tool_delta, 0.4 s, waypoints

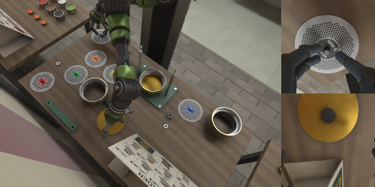R -64 770 246, 0 100 0, 65 0 76, 126, tips 0 -85 139, 12 84 141, -12 84 141. L -208 820 851, 0 100 0, -100 0 -6, 24, tips 0 21 145, 12 -20 147, -12 -20 147. Base. Camera 851, 5 89 46, 100 -6 0

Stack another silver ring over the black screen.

R500500500t500501500i500500500m500501500 L500500512500500500488t500494500i500507500m500507500 B500500500
